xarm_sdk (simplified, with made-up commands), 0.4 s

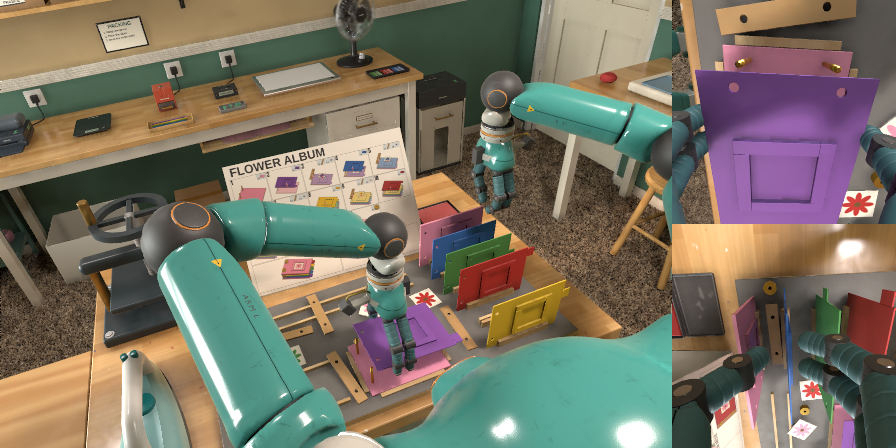R 526 -275 1064, 1 0 -100, -100 1 -1, 22, tips 0 -20 146, 12 19 146, -12 18 146. L 372 35 957, 0 1 -100, 100 -1 0, 111, tips 0 66 146, 12 -62 147, -12 -62 147. Base. Camera -157 262 1638, 78 -23 -59, -35 -93 -10
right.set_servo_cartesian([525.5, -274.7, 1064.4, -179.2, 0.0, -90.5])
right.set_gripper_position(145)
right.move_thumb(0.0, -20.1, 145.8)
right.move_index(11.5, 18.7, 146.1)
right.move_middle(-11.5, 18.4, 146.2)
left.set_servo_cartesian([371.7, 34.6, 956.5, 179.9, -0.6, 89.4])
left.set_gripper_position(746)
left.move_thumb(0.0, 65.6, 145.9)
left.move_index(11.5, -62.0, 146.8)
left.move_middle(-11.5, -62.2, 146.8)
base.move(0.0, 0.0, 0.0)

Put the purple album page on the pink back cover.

right.set_servo_cartesian([525.3, -274.7, 1064.4, -179.2, 0.0, -90.5])
right.set_gripper_position(142)
right.move_index(11.5, 18.8, 146.1)
right.move_middle(-11.5, 18.5, 146.2)
left.set_servo_cartesian([371.5, 44.1, 954.0, 179.0, 1.4, 89.3])
left.set_gripper_position(645)
left.move_thumb(0.0, 57.2, 148.2)
left.move_index(11.5, -55.3, 147.9)
left.move_middle(-11.5, -55.3, 147.9)
base.move(-0.1, 0.2, 0.0)
